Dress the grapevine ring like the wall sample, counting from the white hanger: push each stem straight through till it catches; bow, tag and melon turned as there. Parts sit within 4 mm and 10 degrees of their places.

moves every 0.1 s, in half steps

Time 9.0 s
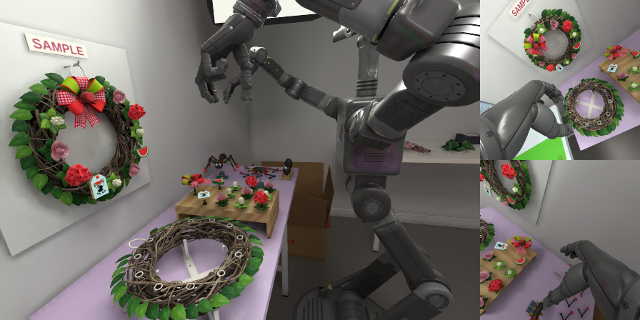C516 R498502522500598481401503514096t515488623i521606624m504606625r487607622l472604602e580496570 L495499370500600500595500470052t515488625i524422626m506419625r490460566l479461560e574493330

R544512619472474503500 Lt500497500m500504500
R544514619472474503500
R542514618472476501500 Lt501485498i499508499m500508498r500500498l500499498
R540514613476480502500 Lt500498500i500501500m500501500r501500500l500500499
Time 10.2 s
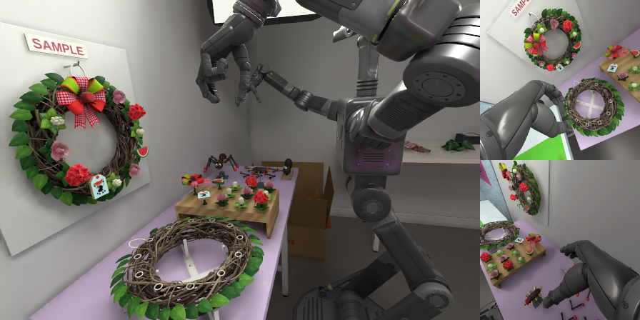C516 R513507561507588452401500486096t515488623i521606624m504606625r487607622l472604602e594512584 L495499369500600500595500470042t515482625i524425626m506424625r490460566l479461559e574493329

hold
R501498503 L501496503
hold
hold
L502498501
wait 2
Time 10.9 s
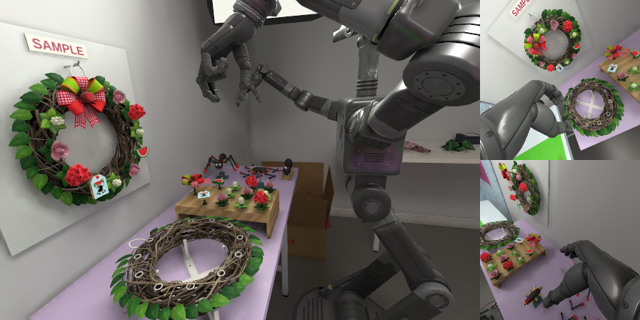C516 R513507561507588452401500486096t515488623i521606624m504606625r487607622l472604602e594512584 L495499370500600500595500470042t515482625i524425626m506424625r490460566l479461559e574493330

L500500500
L499504497502500501500
L494512492504498499500
L491524484507496498500
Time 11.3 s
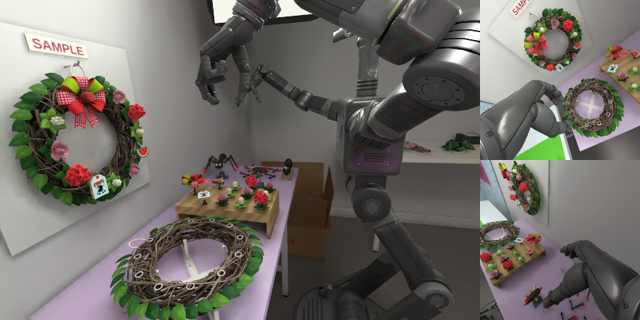C516 R513507561507588452401500486096t515488623i521606624m504606625r487607622l472604602e594512584 L494500369500600502596500471042t515482625i524425626m506424625r490460566l479461559e574495329

L484538478512494496500e496536486
L479552476516494495500e493548483
L473564480518494496500e487560483
L468578487519496494500e478574484
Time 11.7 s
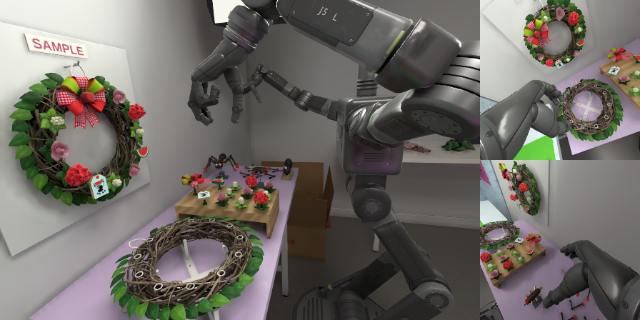C516 R513507561507588452401500486096t515488623i521606624m504606625r487607622l472604602e594512584 L491509365503599511597501474042t515482625i524425626m506424625r490460566l479461559e572504326

L463590502520498492500e472582488
L458600519522502493500e464588494
L454604543520506492500e450592504
Re504494499 L451604570520510492500e437590517
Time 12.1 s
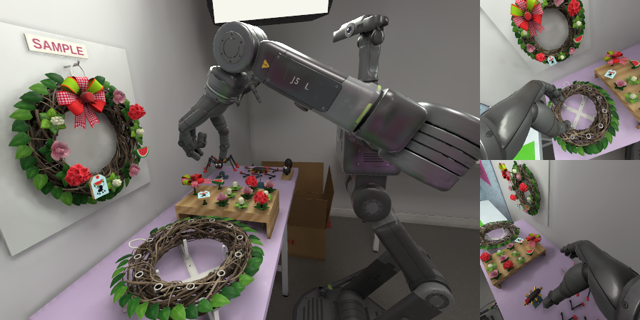C516 R513507561507588452401500486096t515488623i521606624m504606625r487607622l472604602e594512584 L483528368507596526596500473042t515482625i524425626m506424625r490460566l479461559e565521325

L450602599518514491500e428584526
L453592628515520492500e418578542
L460580655512526496500e409568556
L471568674507528498500e405556569
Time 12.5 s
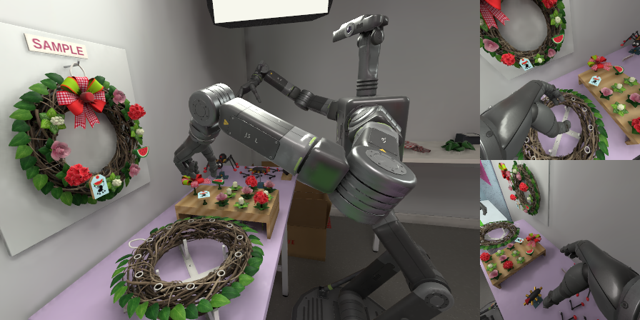C516 R512507561507588452401500486096t515488623i521606624m504606625r487607622l472604602e595511584 L472549395518592534591498459042t515482625i524425626m506424625r490460566l479461559e549536332

L484554689501532503500e406542578
L498538698498534506500e408522585
L514524695495536509500e412502591
L526514691492536512500e419492595
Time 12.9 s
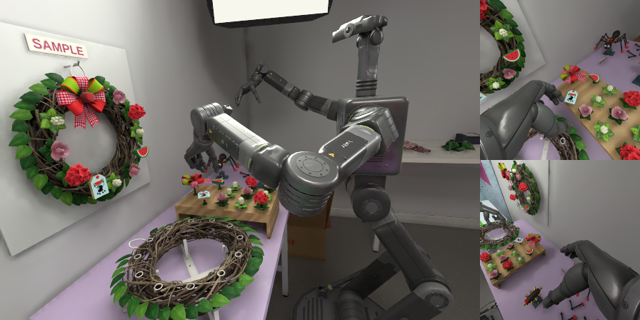C516 R512507562507588452401500486096t515488623i521606624m504606625r487607622l472604602e595511584 L472556434522594527579499438042t515482625i524425626m506424625r490460566l479461559e530542349

L537506677490536518500e427478598
L546504663487534519500e439472593
L550502644487532521500e448462590
L551502625485530520500e458458585
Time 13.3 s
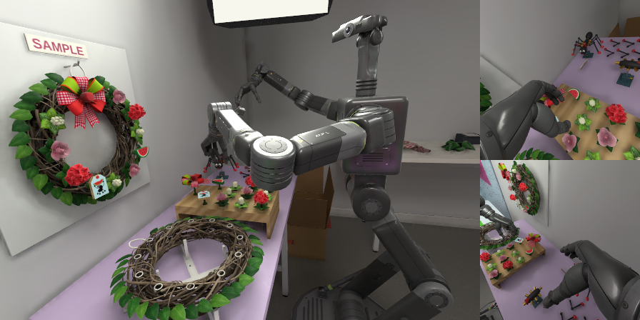C516 R512507562507588452401500486096t515488623i521606624m504606625r487607622l472604602e595511584 L479558465515598514562501422042t515482625i524425626m506424625r490460566l479461559e517536368

L548502603487526521500e468456576
L544502582487522519500e476458566
L538504563488518517500e483462556
L531502546491514514500e489468545
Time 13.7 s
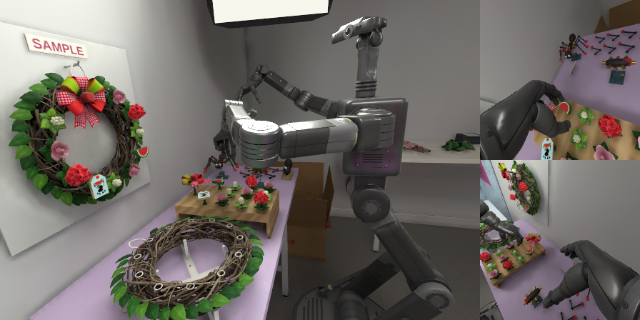C516 R512507562507588452401500486096t515488623i521606624m504606625r487607622l472604602e595512584 L486559479505600503551500414042t515482625i524425626m506424625r490460566l479461559e511528381

L521498532494510511500e494474530
L513504517496506507500
hold
hold
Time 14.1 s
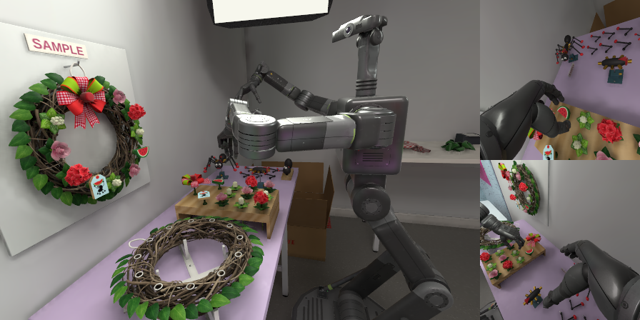C516 R512507562507588452401500486096t515488623i521606624m504606625r487607622l472604602e595511584 L489559484500600499546499411042t515482625i524425626m506424625r490460566l479461559e510524386

hold
hold
hold
L502498494
hold
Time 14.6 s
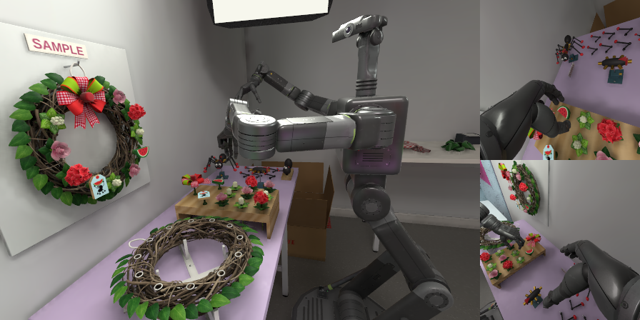C516 R512507562507588452401500486096t515488623i521606624m504606625r487607622l472604602e595511584 L489559484500600500547500411042t515482625i524425626m506424625r490460566l479461559e510524386

L502496494
hold
hold
hold
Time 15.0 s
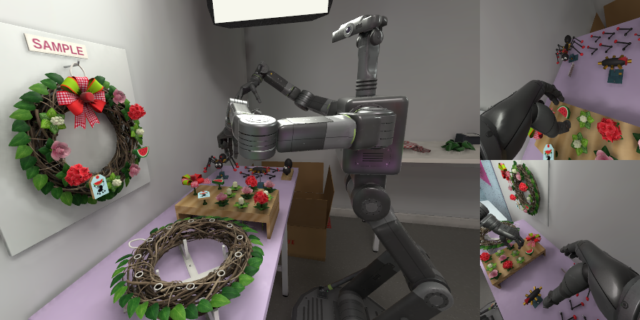C516 R512507562507588452401500486096t515488623i521606624m504606625r487607622l472604602e595511584 L489559484500600500547500411042t515482625i524425626m506424625r490460566l479461559e510524385

L503512497
L503530497
L501560496
L501580496
